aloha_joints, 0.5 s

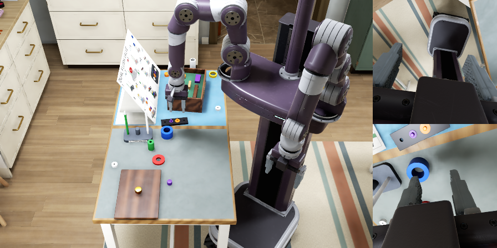R joints 62 7 72 97 -6 4 92, 169 -394 964, -1 0 -100, -53 85 1, 45. L joints 1 29 -10 140 0 21 -1, 351 193 1118, 0 0 -100, 0 -100 0, 94. Torso joints 881. Base. Camera 1207 443 2190, -57 -43 -70, -60 80 0
[0.016, 0.512, -0.182, 2.445, 0.000, 0.371, -0.016, 1.00, 1.076, 0.127, 1.260, 1.697, -0.097, 0.062, 1.608, 0.48, 0.881, 0.000, 0.000, 0.000]

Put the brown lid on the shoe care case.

[0.016, 0.513, -0.183, 2.444, 0.002, 0.372, -0.018, 1.00, 0.644, 0.271, 1.152, 1.515, 0.019, 0.208, 1.895, 0.48, 0.881, 0.000, 0.000, 0.000]
